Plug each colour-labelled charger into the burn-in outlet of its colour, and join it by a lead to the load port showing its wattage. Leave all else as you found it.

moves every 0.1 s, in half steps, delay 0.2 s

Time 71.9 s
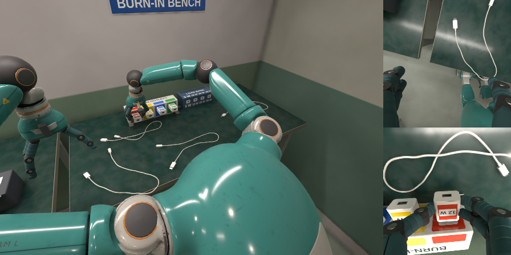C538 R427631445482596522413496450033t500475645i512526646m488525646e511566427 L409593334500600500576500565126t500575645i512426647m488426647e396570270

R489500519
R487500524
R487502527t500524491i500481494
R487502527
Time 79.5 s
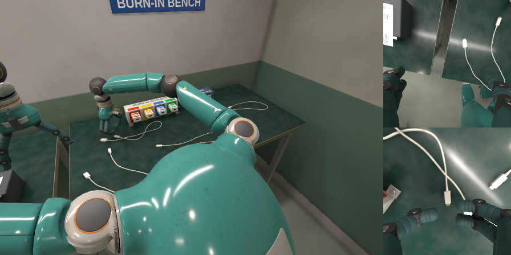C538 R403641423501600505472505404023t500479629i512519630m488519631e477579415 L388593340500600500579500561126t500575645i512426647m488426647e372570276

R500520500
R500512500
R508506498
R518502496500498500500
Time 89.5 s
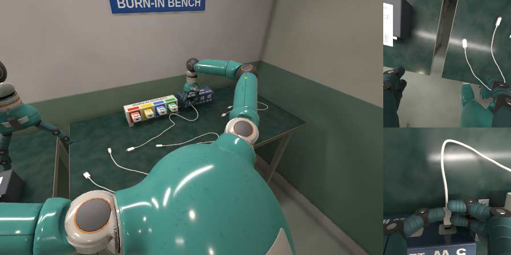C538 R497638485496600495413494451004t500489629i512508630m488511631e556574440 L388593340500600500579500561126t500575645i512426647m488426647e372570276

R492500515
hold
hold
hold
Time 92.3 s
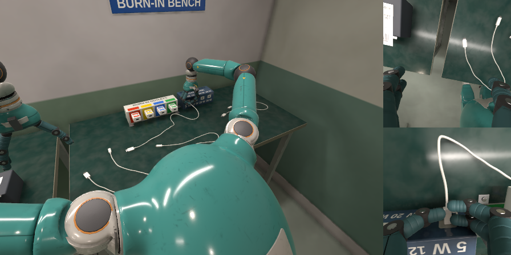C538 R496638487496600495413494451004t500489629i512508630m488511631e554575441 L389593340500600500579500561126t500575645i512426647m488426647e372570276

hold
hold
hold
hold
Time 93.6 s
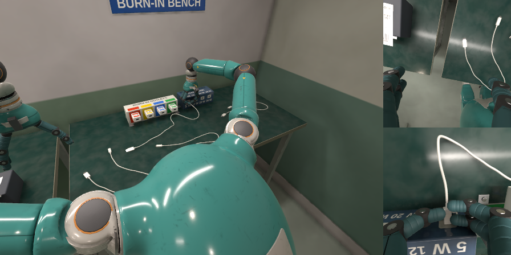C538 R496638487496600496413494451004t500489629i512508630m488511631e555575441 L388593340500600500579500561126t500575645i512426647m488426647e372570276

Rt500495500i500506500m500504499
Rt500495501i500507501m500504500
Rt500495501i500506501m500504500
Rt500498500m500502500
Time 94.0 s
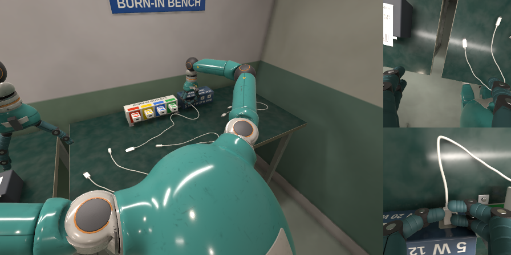C538 R496637487496600495413494451009t500486629i512511630m488513630e555575441 L388593340500600500579500561126t500575645i512426647m488426647e372570276

R500498500
R504482494
R504462480500498500500t500496500i500504500m500503500
R491448451502486499500t500494500i500506500m500506500
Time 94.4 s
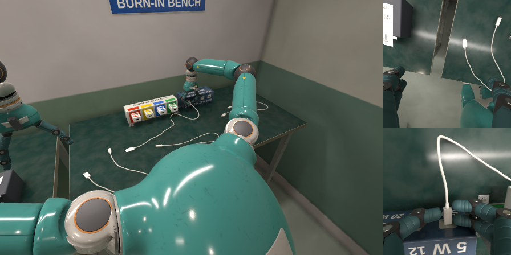C538 R497637486496600495413494451015t500484629i512515631m488516630e555574440 L388593340500600500579500561126t500575645i512426647m488426647e372570276

R471448423502472499500e512474487
R447468408502460499500e494474492
R432494404502452499500
R425510403499448498500
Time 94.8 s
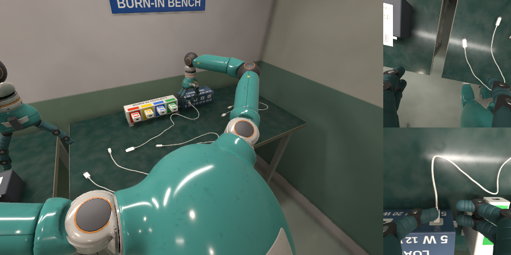C538 R493627475497600496420495440025t500478629i512521631m488521630e557569438 L388593340500600500579500561126t500575645i512426647m488426647e372570276

R422512402500448500500
R421512403500450500500
R423512404502450499500e432486503
R423512404501448502500e430484499
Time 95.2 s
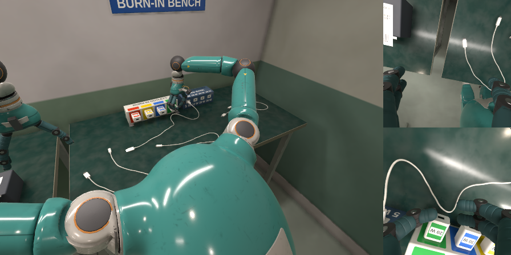C538 R478628457499600496444496417027t500478629i512521631m488521630e550568439 L388593340500600500579500561126t500575645i512426647m488426647e372570277

R423510404501448502500
R423512404501450502500
R423512404501450502500
R423512404501450502500
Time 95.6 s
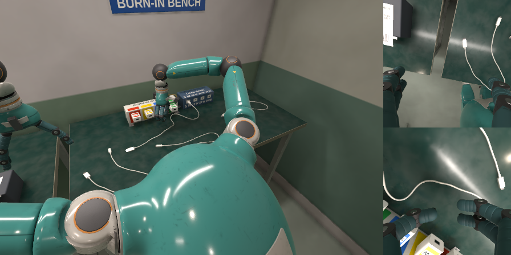C538 R459631434501600498484498401027t500478629i512521631m488522630e530565439 L388593340500600500579500561126t500575645i512426647m488426647e372569276

R424512406501450502500e408498477
R424510406501450502500e406498469
R428510409499452503500e409504465
R441508427499462503500
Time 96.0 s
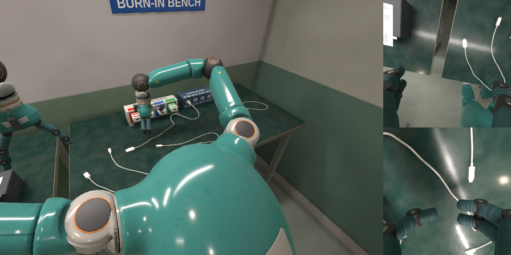C538 R442633413501600499522499402027t500478629i512521631m488522630e510565434 L388593340500600500579500561126t500575645i512426647m488426647e372570277

R462506450501474502500
R481502476501486502500
R494502492
hold
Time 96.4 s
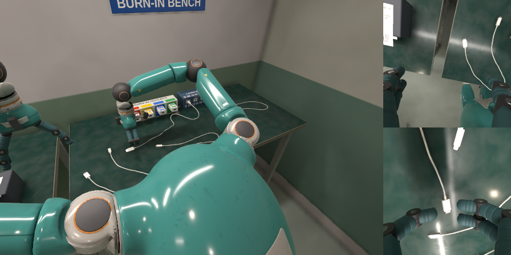C538 R431635399500600500546500411027t500478629i512521631m488522630e498566429 L388593340500600500579500561126t500575645i512426647m488426647e372570277

R501500502
hold
hold
hold
R501500502
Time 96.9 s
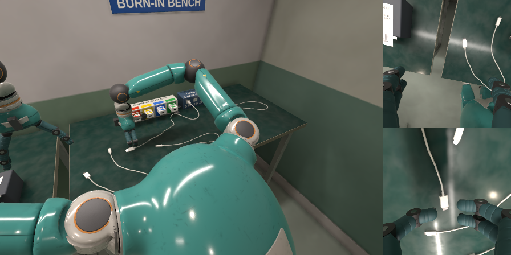C538 R431635399500600500546500411027t500478629i512521631m488522630e499566429 L388593340500600500579500561126t500575645i512426647m488426647e372570276

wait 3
R496526502500494500500
R492550502500490500500
R492560502500492500500
R494554501498496501500
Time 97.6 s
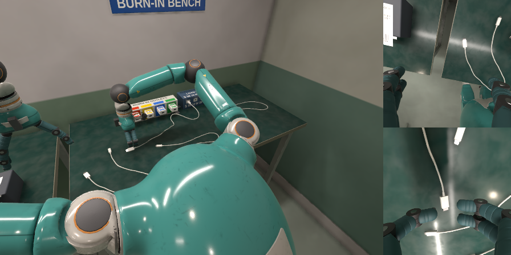C538 R431639400500600500549500413027t500478629i512521631m488522630e497569429 L388593340500600500579500561126t500575645i512426647m488426647e372570276

R497540499
R500524500
R500510500
hold
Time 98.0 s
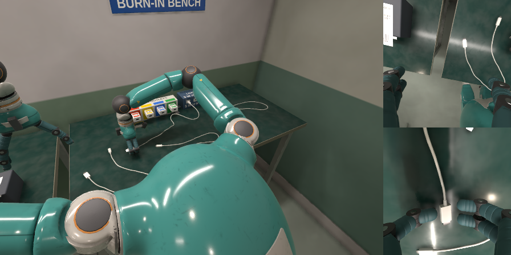C538 R429649400500600499551499414027t500478629i512521631m488522630e496574430 L388593340500600500579500561126t500575645i512426647m488426647e372570276

hold
R500502500
R500504500
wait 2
R496502497t500499501i500501501
R494502496
hold
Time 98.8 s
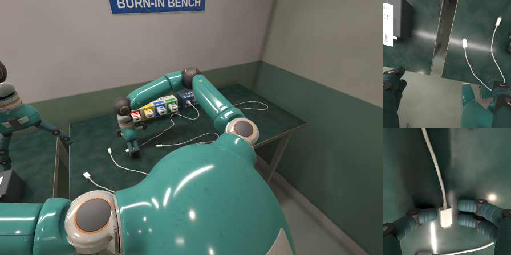C538 R429650400499600499551500414027t500478629i512521630m488522630e496574430 L388593340500600500579500561126t500575645i512426647m488426647e372570276

Rt500504500i500496500m500496500
R499504498t500505500i500495500m500495500
Rm500495500
Rt500503500i500495500m500495500
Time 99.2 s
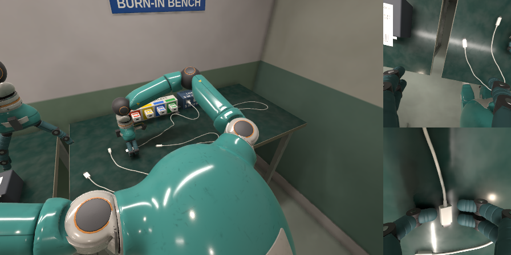C538 R429649400499600499551500414024t500479629i512520630m488520630e495574430 L388593340500600500579500561126t500575645i512426647m488426647e372570276

Ri500496500m500495500
Rt500502500i500496500m500495500
Rt500498500i500496500m500501500
Rt500501499i500499499m500498499
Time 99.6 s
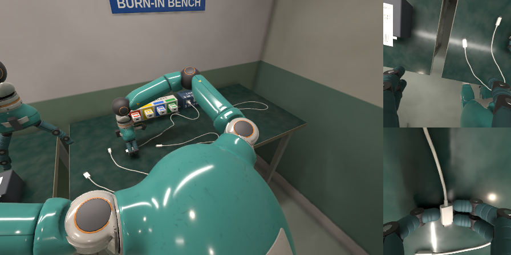C538 R429650400499600499551500414015t500482629i512515630m488514631e495574430 L388593340500600500579500561126t500575645i512426647m488426647e372570276

Rt500507496i500495497m500494496
Rt500513493i500492495m500490494
R500500500t500513493i500491495m500490494
R500486500t500513494i500490496m500489496
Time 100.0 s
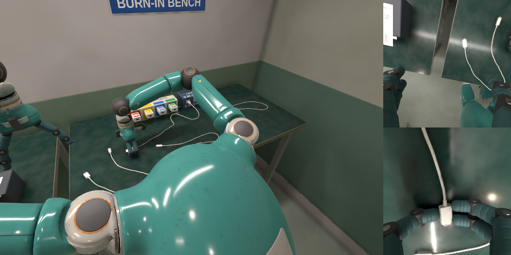C538 R429650399500600499551500414013t500483628i512513629m488513630e495575430 L388593340500600500579500561126t500575645i512426647m488426647e372570276

R501466502500502500500
R508432512502514499500i500489495m500489495
R519412524502530499500t500512493m500488494
R530422538502554499500e548446503
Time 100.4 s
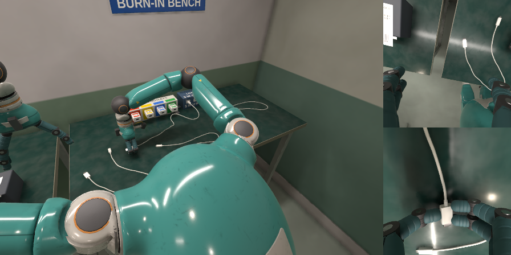C538 R429645400500600499549499413011t500485628i512513630m488513630e497571430 L388593340500600500579500561126t500575645i512426647m488426647e372570276

R541454551501572497500
R544480556501578497500
R545494558499580498500
R545500558499582498500
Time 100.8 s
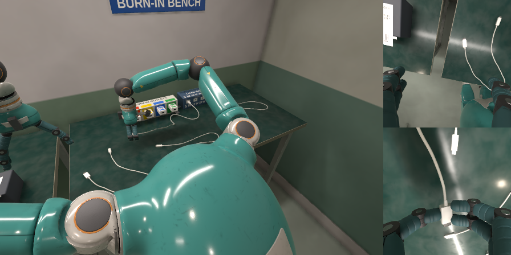C538 R436631409500600501509501400011t500485628i512513630m488512630e508562431 L388593340500600500579500561126t500575645i512426647m488426647e372570276

R545500558501580497500
R544502561501580497500
R539504565501580497500e544492507
R526512579501576497500e530500507
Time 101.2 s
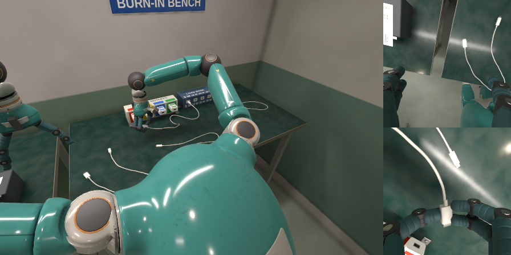C538 R446631421501600500451501413011t500485628i512513630m488512630e519561435 L388593340500600500579500561126t500575645i512426647m488426647e372570276

R512520588501566497500e513512509
R497524571499538498500e497518508
R487520546500514500500
R490510521
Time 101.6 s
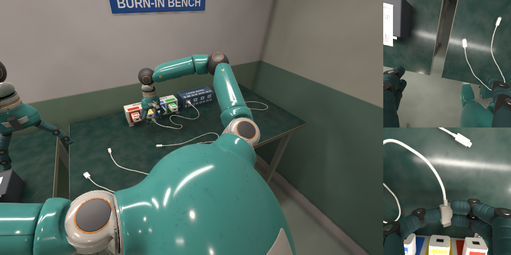C538 R451634438502600500414502449011t500485628i512513630m488512630e522563437 L388593340500600500579500561126t500575645i512426647m488426647e372570276

R496502504
hold
hold
hold
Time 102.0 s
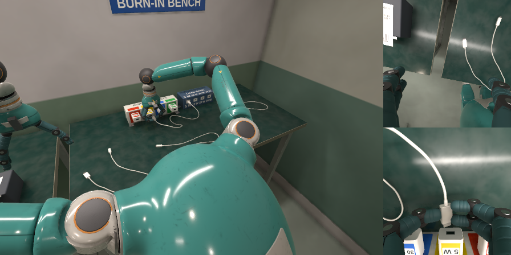C538 R450635442502600500413502451011t500485628i512513630m488512630e521564437 L388593340500600500579500561126t500575645i512426647m488426647e372570276

R500500500
R505494493
R513484478501500502500
R519482462502496504500
R518492451502490504500
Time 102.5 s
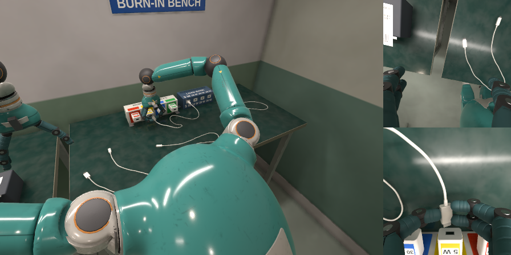C538 R450635441502600500413502450011t500485628i512513630m488512630e523563437 L388593340500600500579500561126t500575645i512426647m488426647e372570277

R514524457500488500500
R506560477
R501574493
R499560498500498500500
